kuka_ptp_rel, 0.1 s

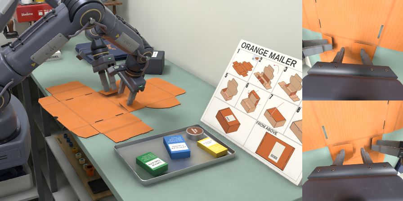R joints 0 51 10 83 -3 50 0, 529 -51 35, -7 43 -90, -15 89 43, 50. L joints -1 45 9 96 -3 35 18, 512 57 32, 8 -42 -90, -15 89 -43, 50. Torso joints 463. Base. Camera 4 -1289 625, 41 81 -41, 89 -45 0

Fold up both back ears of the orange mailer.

L: GRIP(50.3)
